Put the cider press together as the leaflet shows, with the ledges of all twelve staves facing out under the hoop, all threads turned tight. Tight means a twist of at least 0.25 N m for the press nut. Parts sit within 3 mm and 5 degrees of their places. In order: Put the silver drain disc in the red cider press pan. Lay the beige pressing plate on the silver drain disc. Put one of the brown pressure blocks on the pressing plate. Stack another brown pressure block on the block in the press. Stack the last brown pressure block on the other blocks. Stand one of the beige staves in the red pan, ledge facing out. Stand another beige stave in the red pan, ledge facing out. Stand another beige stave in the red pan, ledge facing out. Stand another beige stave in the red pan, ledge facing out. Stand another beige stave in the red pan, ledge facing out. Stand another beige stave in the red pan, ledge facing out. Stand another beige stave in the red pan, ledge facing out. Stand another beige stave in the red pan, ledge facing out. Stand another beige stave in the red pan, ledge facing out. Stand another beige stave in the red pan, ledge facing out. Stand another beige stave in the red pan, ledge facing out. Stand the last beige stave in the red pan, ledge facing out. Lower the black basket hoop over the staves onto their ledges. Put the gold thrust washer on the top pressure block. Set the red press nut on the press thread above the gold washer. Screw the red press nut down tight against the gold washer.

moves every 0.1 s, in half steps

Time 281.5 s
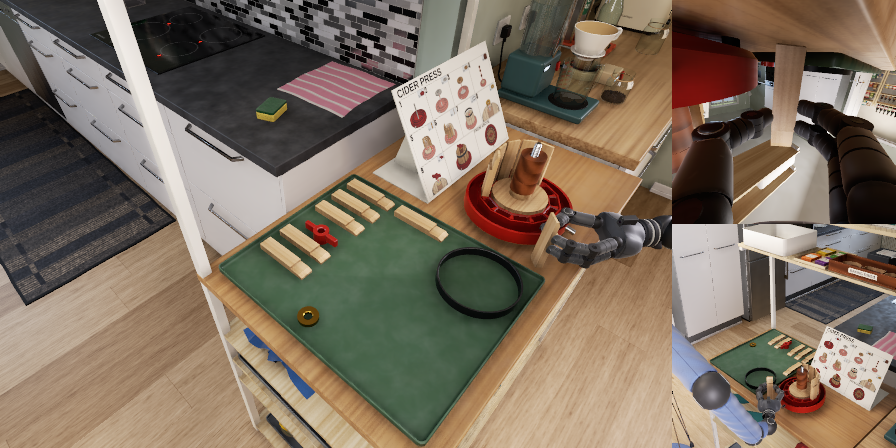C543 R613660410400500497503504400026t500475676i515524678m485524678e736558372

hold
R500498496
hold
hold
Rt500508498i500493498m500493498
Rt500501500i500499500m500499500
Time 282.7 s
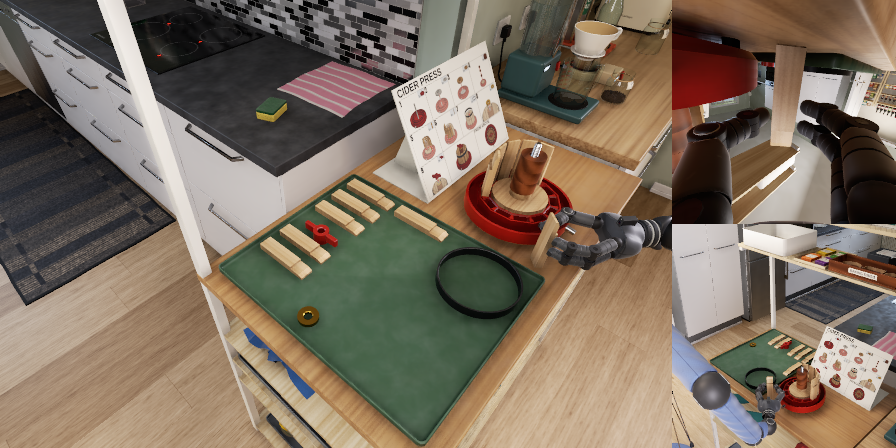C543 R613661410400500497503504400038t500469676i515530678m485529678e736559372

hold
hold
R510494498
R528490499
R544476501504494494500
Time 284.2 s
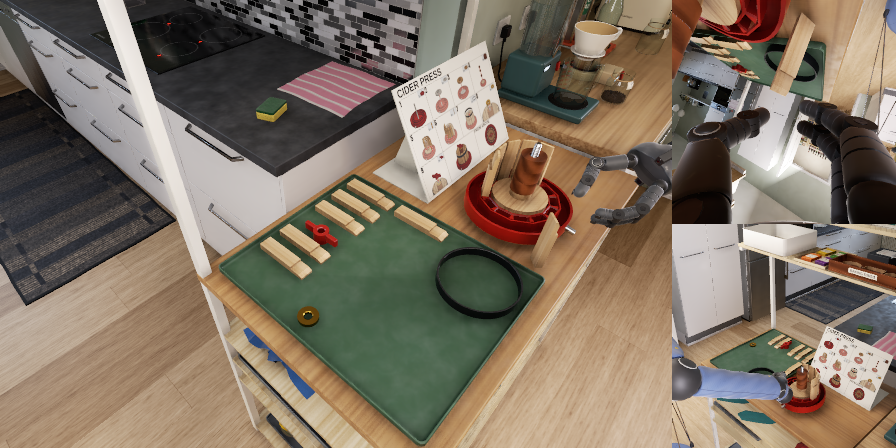C543 R624636410415543470545532416033t500472677i515527679m485527678e754532356

R480464498533464465500t500502500i500497500m500497500
R472480497535462463500t500502500i500498500m500499500
R466490495537462461500t500509498i500492498m500493499
R464494495537460461500t500503500i500496500m500497500
R462496495539460461500t500503499i500497499m500497499
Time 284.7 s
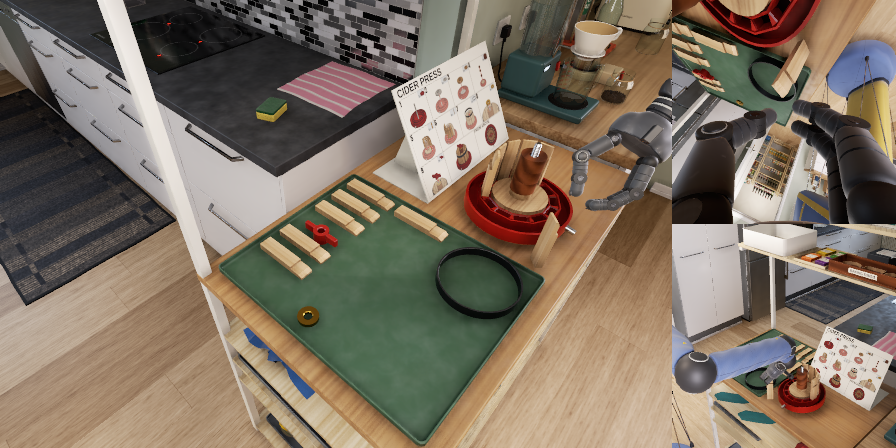C543 R619632410440573466574535443019t500479675i515520677m485521678e745532367

R462498495539460459500t500508498i500493498m500493498
R466502493539462459500t500501500i500498500m500498500e422496574
R468510493539462461500t500505499i500495499m500495499
R470516493539462461500t500495502i500504502m500503502
R472522493537464463500e402488574
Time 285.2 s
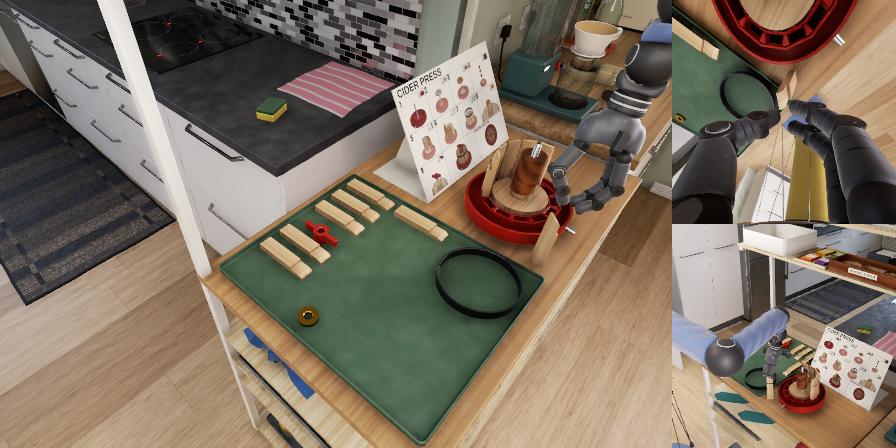C543 R612635410482597484598516486010t500483675i515516677m485516677e726532385

R478520493531470469500i500504501
R484514496523480479500e435470544
R492508494512488486500e457474529
hold
hold
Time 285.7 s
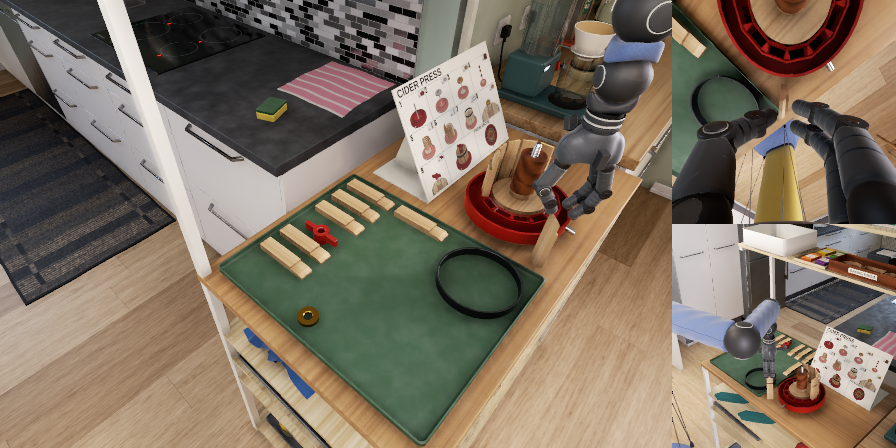C543 R609639410500600499600500503018t500479676i515519678m485519678e712527395

hold
hold
hold
hold
R498500496
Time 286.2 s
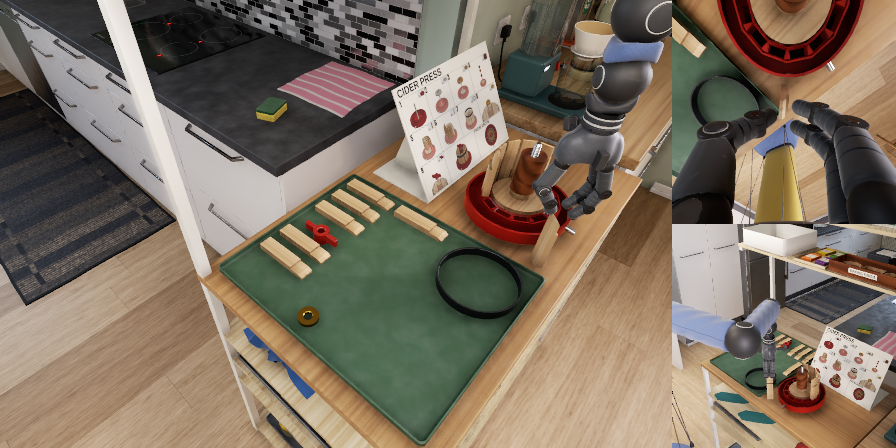C543 R609639410500600499600500503018t500479676i515519678m485519678e711527396

hold
hold
hold
R496498498502500500500
R494504498504502500500e498490502
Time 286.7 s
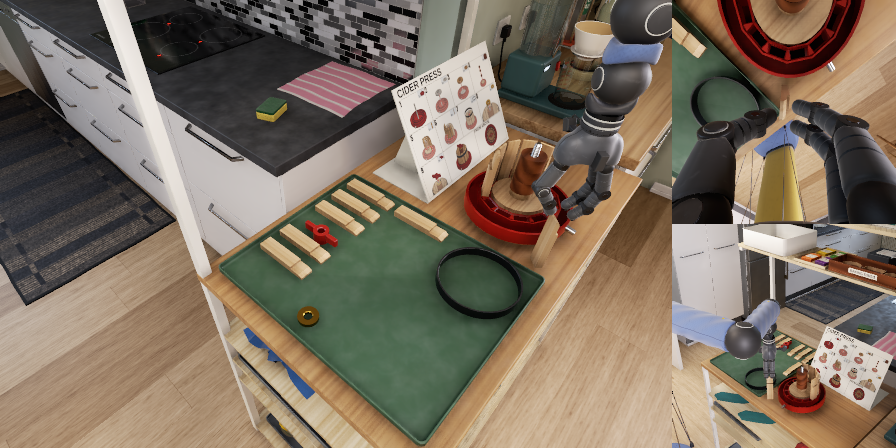C543 R609640410500600500600500503018t500479676i515519678m485519678e711527396

R494512498e496486504
R496518498e498492504
R498524498
R500526498
R500524496
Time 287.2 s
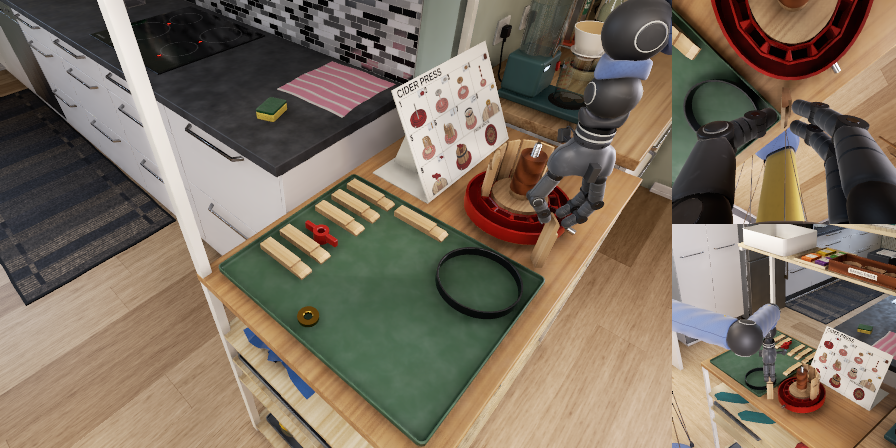C543 R608645410500600501600500502018t500479676i515519678m485519678e709526397

R500516496
hold
R498500496
hold
Rt500504500i500495500m500494500
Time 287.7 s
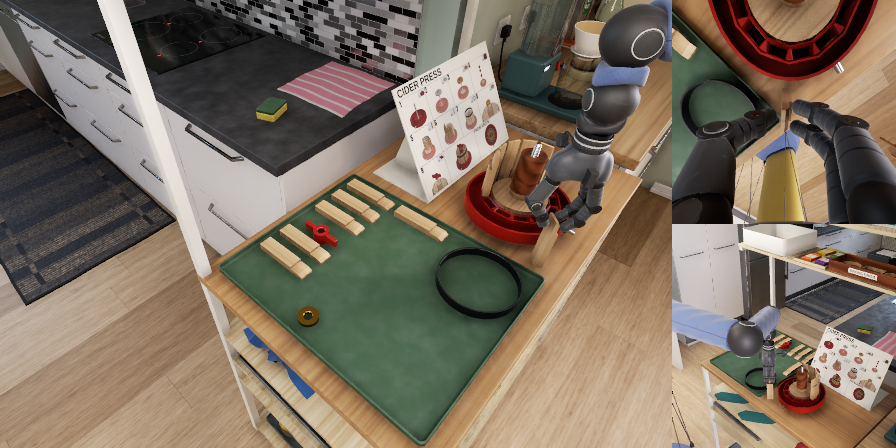C543 R608648410500600501600500502018t500479676i515519678m485519678e709527397

hold
R500496498t500504500i500495500m500494499
Rt500504500i500495500m500494499
Rt500504500i500495500m500495500
Rt500501500i500499500m500499500
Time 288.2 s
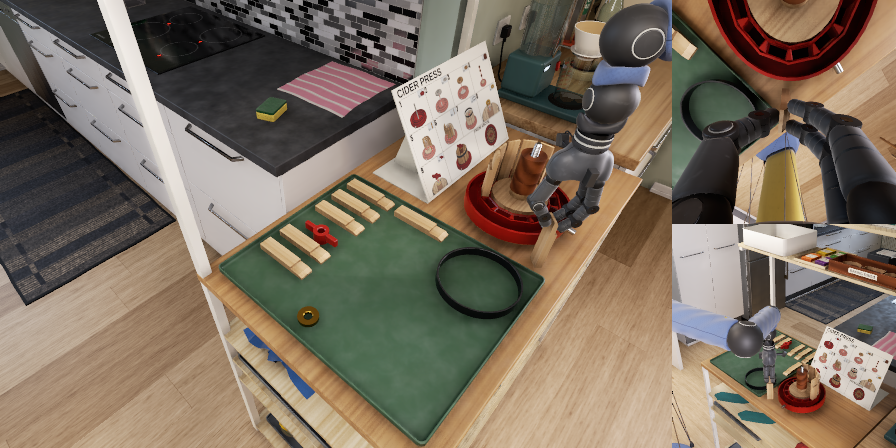C543 R608648410500600501600500502007t500483677i515513679m485512679e709527397

Rt500506497i500496498m500497498
Rt500511495i500492496m500492496
Rt500514493i500489495m500489495
Rt500513494
hold
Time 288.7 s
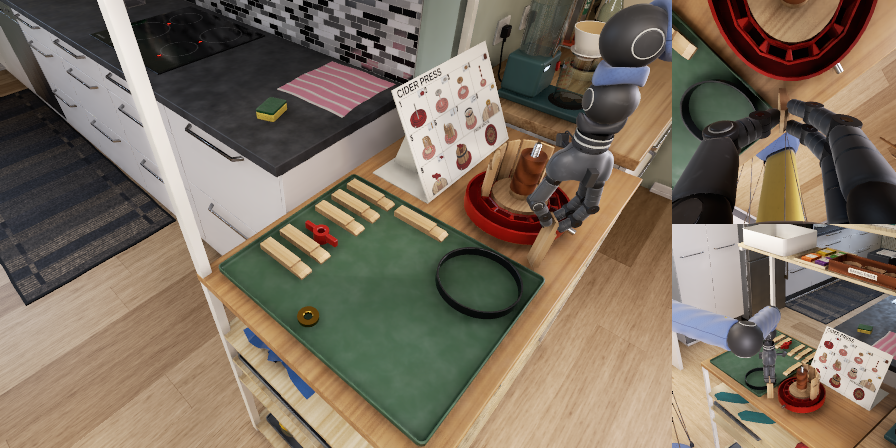C543 R608648410500600501600500502005t500485676i515513678m485512678e709527397

Rt500513495m500489496
hold
hold
hold
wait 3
R498474498500506500500
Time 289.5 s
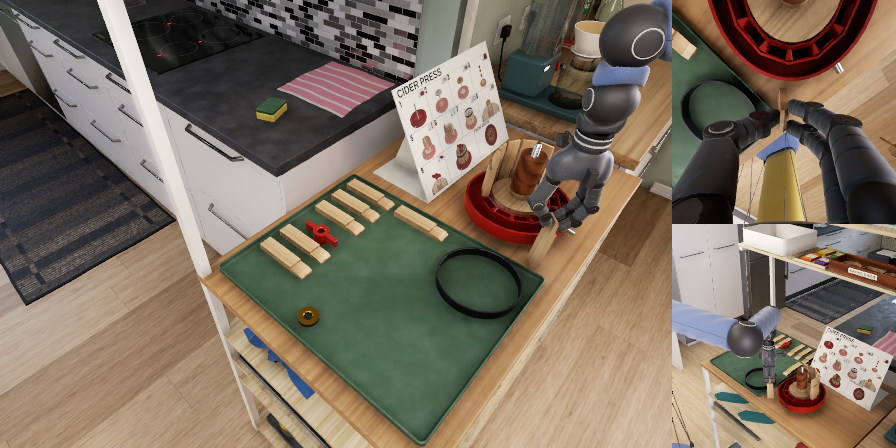C543 R608648410500600501600500502005t500485676i515513678m485512678e709527397

R494454498500516500500
R488448498500538500500
R484456500500560500500
R480460506500576500500
R476462509500588500500
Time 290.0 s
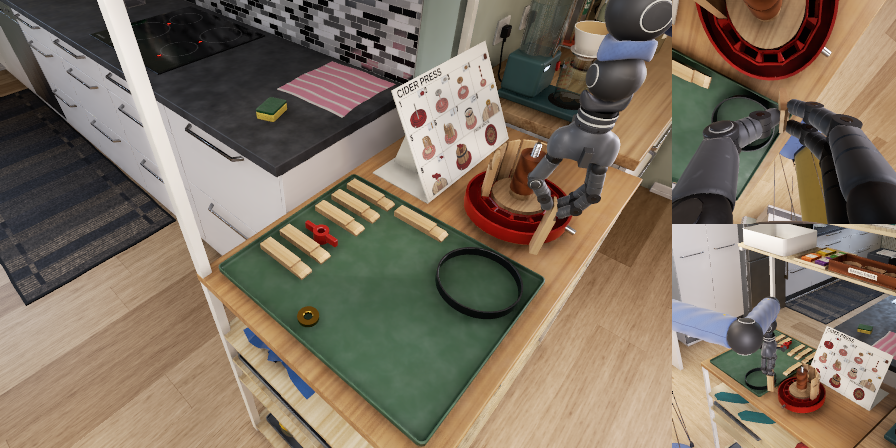C543 R605637411500600501593500463005t500485676i515513678m485512678e708525397

R474466515500596500500e476458511
R473470523500600500500e470454513
R475472531500604500500
R475476537500602500500
R479486539500598500500
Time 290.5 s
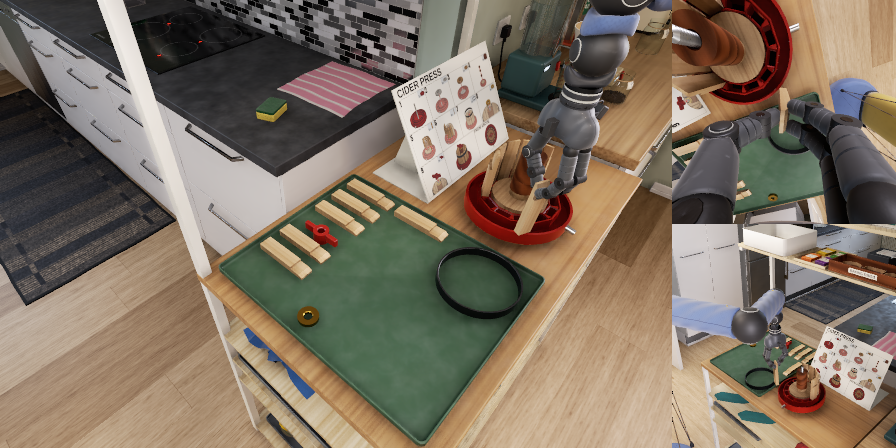C543 R599631418500600500531500405005t500485676i515513678m485512678e701519400

R479486543502598500500e474498511
R477490545502600500500
R477490547502600500500
R477492547500598500500
R477490549500598500500e474504511
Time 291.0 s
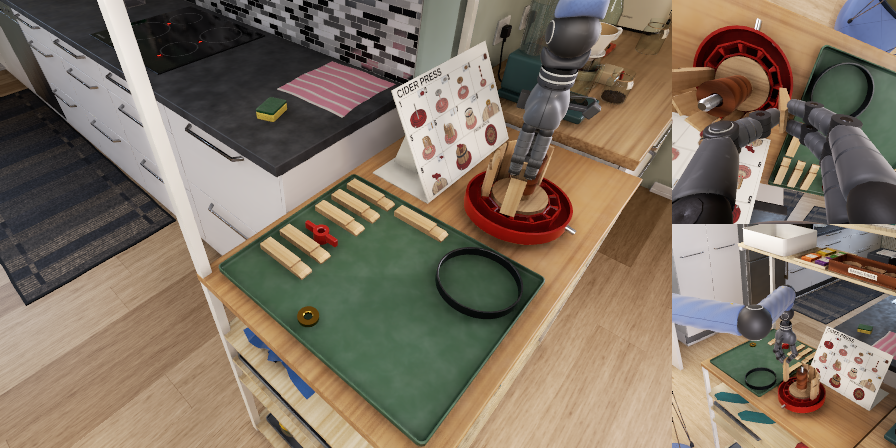C543 R593629431500600500445499416005t500485676i515513678m485512678e694519404

R479492547502596500500e468482511
R481494548502592498500e458458513
R485500546502572500500e456446511
R493518540502540500500e470466507
R501520526502514500500
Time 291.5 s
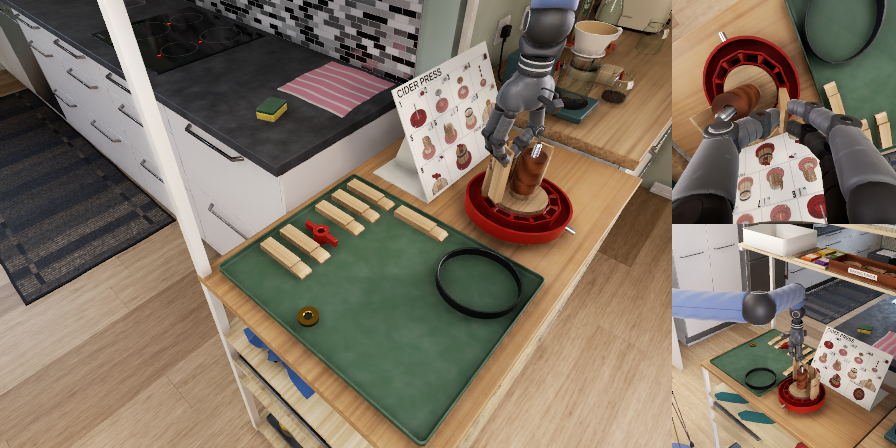C543 R589630444500600499405500470005t500485676i515513678m485512678e685510406

R504510510
hold
hold
hold
hold
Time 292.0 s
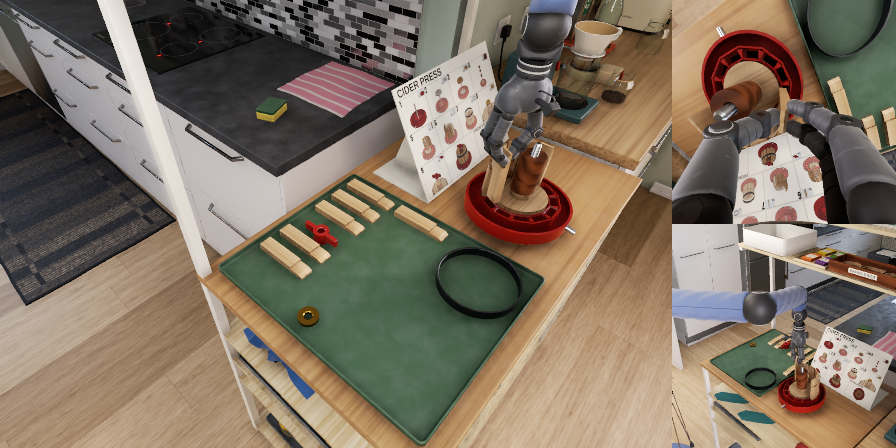C543 R590632445500600500404500471005t500485676i515513678m485512678e684511407

hold
R498500498500500502500
R498504498498500502500
R500504496498500504500
R498504496
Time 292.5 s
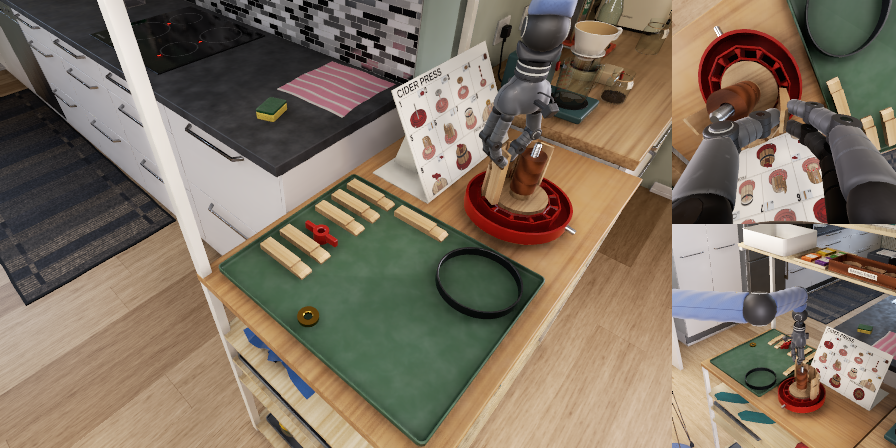C543 R589633445499600499404498471005t500485676i515513678m485512678e685512407

R500504498498500504500m500488495
R498504498498498504500
R498504498
R498506496500500502500
R498508496
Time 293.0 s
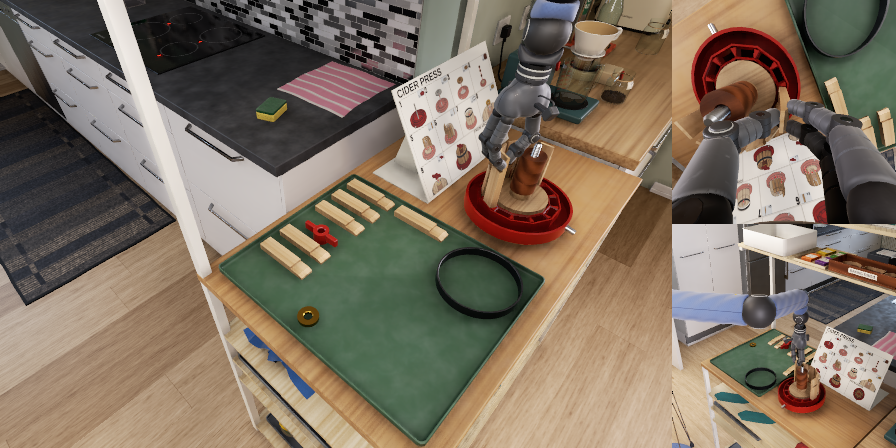C543 R589635446496600498405496470005t500485676i515513678m485512678e686513406

R500508496
R500508498
R500508498
R498508496
R498506496
